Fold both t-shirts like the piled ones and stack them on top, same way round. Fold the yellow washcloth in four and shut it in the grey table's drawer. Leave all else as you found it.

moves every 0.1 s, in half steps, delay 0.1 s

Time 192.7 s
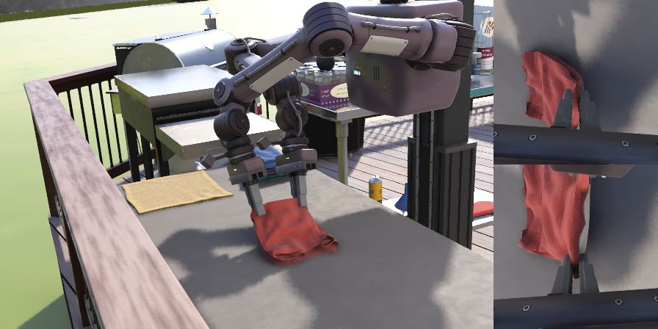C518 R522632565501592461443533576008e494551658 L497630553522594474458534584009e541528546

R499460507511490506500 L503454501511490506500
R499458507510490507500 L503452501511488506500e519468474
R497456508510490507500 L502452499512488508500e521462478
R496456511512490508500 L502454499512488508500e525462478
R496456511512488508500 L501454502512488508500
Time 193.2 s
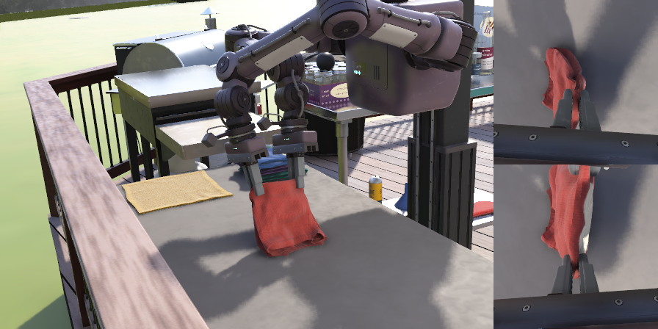C518 R521620567499596471435521573008e495542654 L497617553518597486447521582009e548517537

R496458511512488508500 L501458502512486508500
R494460511512488508500e509452485 L501462502510484507500
R494462511510486507500e511440491 L499464503507484506500
R490462513507484506500e512438501 L498464505504482505500
R488464516504482505500e509446511 L499466507503478503500
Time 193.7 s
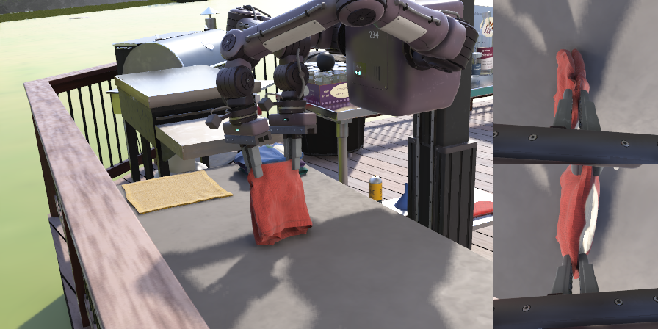C518 R518609569495598480425510565008e498528651 L496607553513599497435511575009e554513531

R486464517503480503500e505460517 L498468505502478504500e507486501
R484464518503480503500e504472520 L496468506502478504500e509480505
R481464521504482505500e507466521 L497470508504478505500e508484503
R479466522504480505500e511458524 L497470508504478505500e507492497
R477466521503480503500e509464525 L497472508502478504500
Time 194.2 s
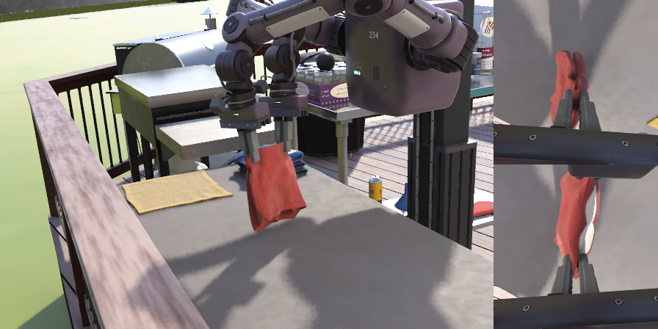C518 R513599575495598482414505550008e500516657 L495598555510599502420507560009e558508530

R474468525503480503500 L495474509502478504500
R470472526502480505500 L494476511504480505500e504492500
R470476526502480505500 L494478511504478505500e508486503
R472476526504480505500 L494478511502478505500
R472480526504480505500e509476520 L493482510502478505500
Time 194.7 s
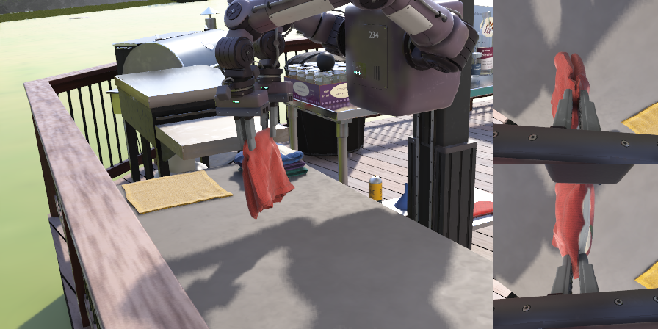C518 R505592581495599485405500532008e501511665 L493592557505600506409502542008e560505529

R471482524502482505500e514468522 L493484510503478503500
R470486526502482505500e512476523 L492486512502478505500
R468488527502482505500 L490488513501480506500
R468488527501482506500 L489488516501480506500
R467488525501482506500 L486488517501478506500
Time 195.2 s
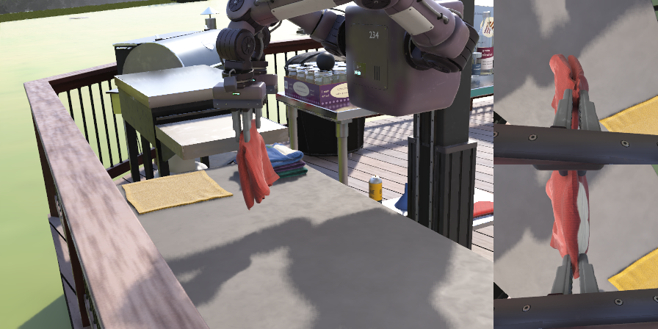C518 R496588588493599485401495515008e504505672 L490588560499600509403497523008e561506527

R467488525501482506500 L486488522501480506500
R466488526501482506500 L486490522501480506500
R466490528501482506500 L484490523501480506500
R466490526502484504500 L482490523501480506500
R464490527502484504500 L481490526501482506500
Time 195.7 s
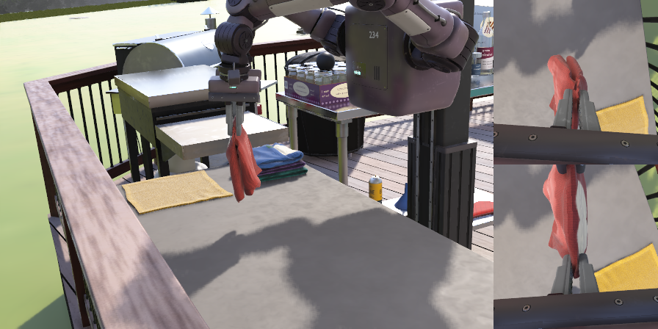C518 R485585595491598484400490498008e504504679 L485586566491599509400491504008e559507529

R464492527501484506500 L481492526501482506500
R466492526501484506500e505494515 L479492527501482506500
R466492526501484506500e506494513 L480492529502482504500
R465492524501486506500 L480494529502482504500
R467494523502486504500 L482494528501484506500
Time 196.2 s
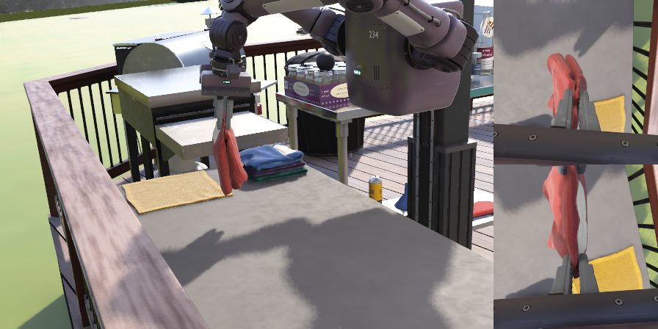C518 R475584602488598483402485483008e506504685 L478584574486599508402487487008e555508534

R468496523502486504500e496510511 L481494526501484506500
R468496523501486506500 L481496526500484504500
R468496523501488506500 L481494526500484504500
R470494520500488504500 L483494525501486506500
R473496518502488504500 L485496524502488505500
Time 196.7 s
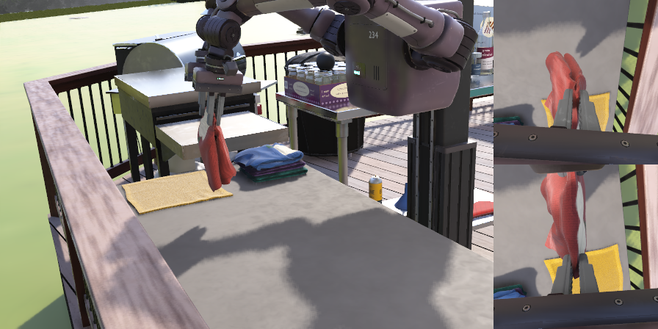C518 R465583608487597482406482471008e506505689 L472583582480598505405482473008e551509540

R475496518502490504500 L486498522502488504500
R476498515500490504500 L485498520502488504500
R476498515500490504500 L487498519500488504500
R479498516501492502500 L488498518499490503500
R483496512501494502500 L489496516501492502500
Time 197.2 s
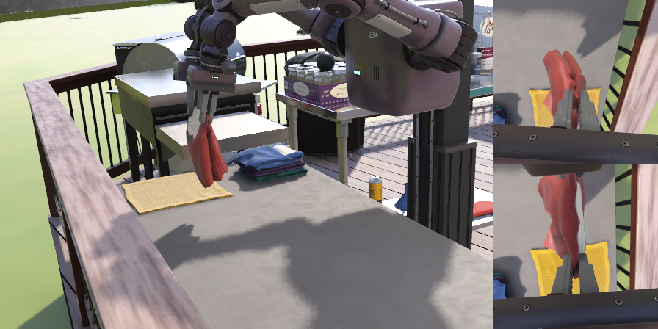C518 R457583613486597481410479463008e506506691 L467583588477597503409480463008e548510547

R492498506501496502500 L497498508
L503498501501498502500
R504498498
hold
hold
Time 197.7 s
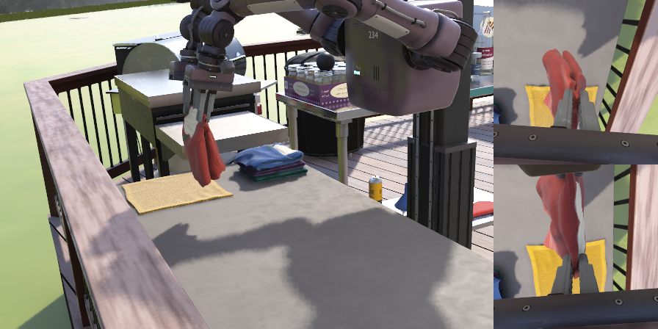C518 R456583614485597481410479461008e506506691 L466582589476597503410479462008e547510548

hold
L504500498
L505500496
hold
hold
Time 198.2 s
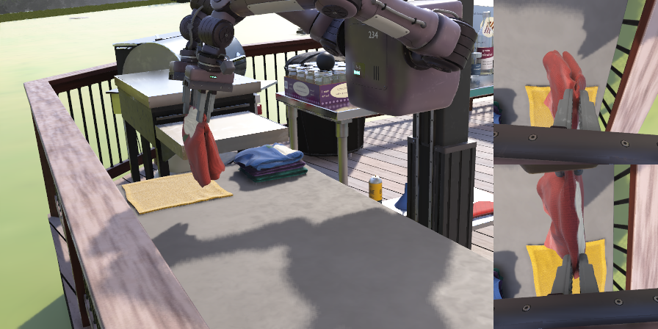C518 R456583614485597481410479461008e506506691 L466583589476597503410479462008e547510547

L504498498
hold
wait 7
B496496500
B489489500
B481480500
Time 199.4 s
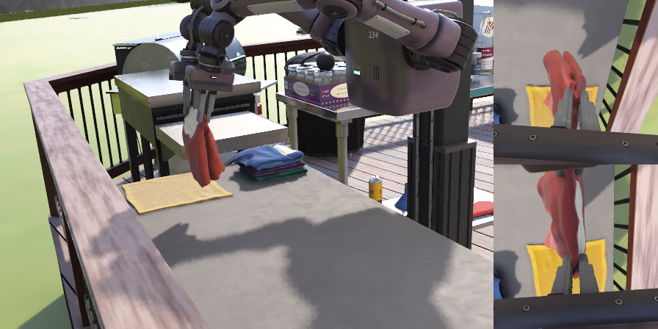C518 R457583616486597482410479461008e507506694 L467583590476597504410480462008e548510550

B474472500
B468465499
B462460499
B459457500
B457455500
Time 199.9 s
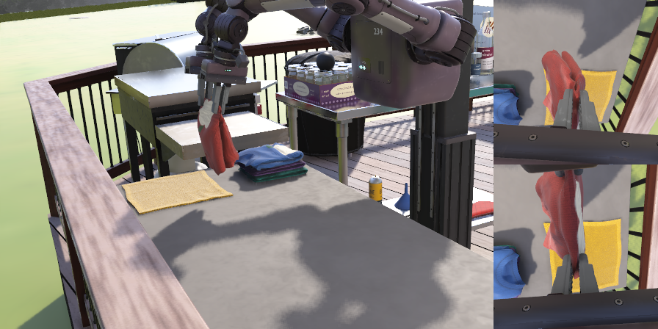C518 R467583642485597481410479461008e517506719 L477582617476597503410479462008e558510575

B457454500
B458455500
B460457500
B464462500
B469467500
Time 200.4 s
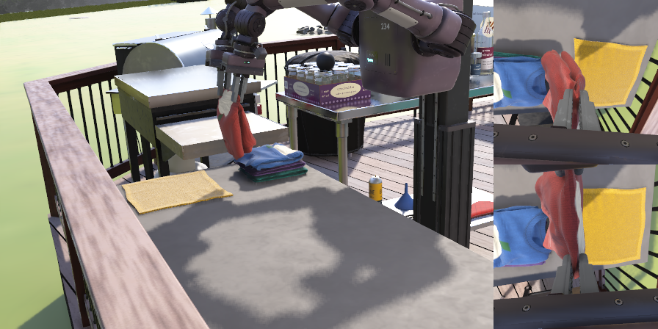C518 R479583674485597481410479461008e529506750 L489582649476597503410479462008e570510607

B475474499
B483482500
B491490500
hold
hold
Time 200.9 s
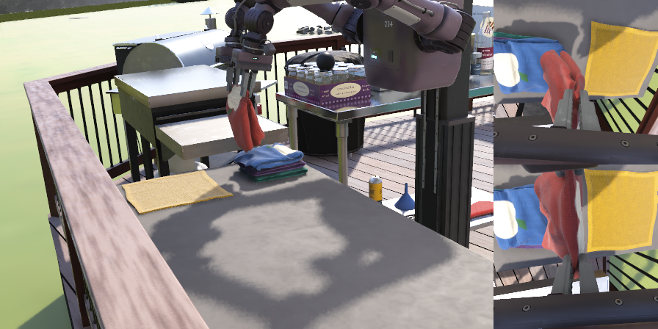C518 R483583685485597481410479461008e533506761 L493583660476597503410479462008e574511618

hold
hold
hold
hold
hold
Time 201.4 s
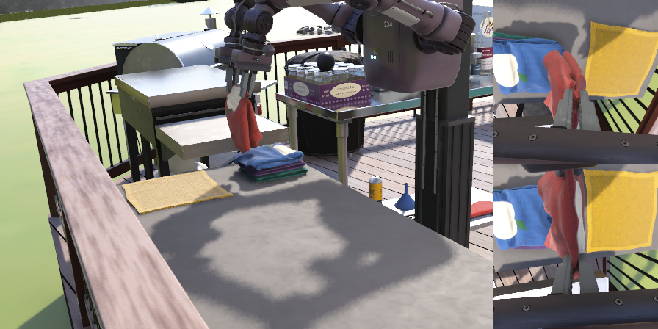C518 R483582685485597481410479461008e533506762 L493582660476597503410479462008e574510618

hold
hold
hold
hold
hold
